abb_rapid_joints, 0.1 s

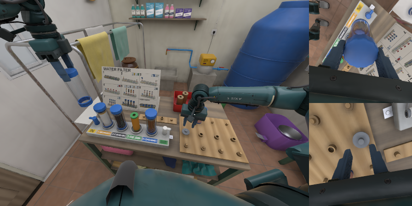R joints 85 63 -101 114 -98 76 -98, 399 -274 99, -1 1 -100, 49 87 0, 34. L joints 116 32 -100 69 -71 102 128, 541 217 378, 0 0 -100, 100 1 0, 57. Torso joints 464. Base. Head -13 42. Camera 111 -19 559, 72 -16 -67, -22 -98 0
T_ROB_R: MoveAbsJ [84.7,62.8,-101.4,114.3,-98.5,76.2,-98.0], vmax, fine, tool0;
T_ROB_R: g_MoveTo 33.6;
T_ROB_L: MoveAbsJ [116.1,32.4,-99.5,69.1,-70.9,102.0,127.8], vmax, fine, tool0;
T_ROB_L: g_MoveTo 57.0;
Set_torso [464.4];
Set_base [0.0,0.0,0.0];
Set_head [-12.8,42.0];

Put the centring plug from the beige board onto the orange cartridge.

T_ROB_R: MoveAbsJ [84.1,62.4,-101.7,113.9,-99.0,75.6,-97.9], vmax, fine, tool0;
T_ROB_L: MoveAbsJ [116.1,32.3,-99.5,69.1,-70.9,102.1,127.8], vmax, fine, tool0;
T_ROB_L: g_MoveTo 47.2;
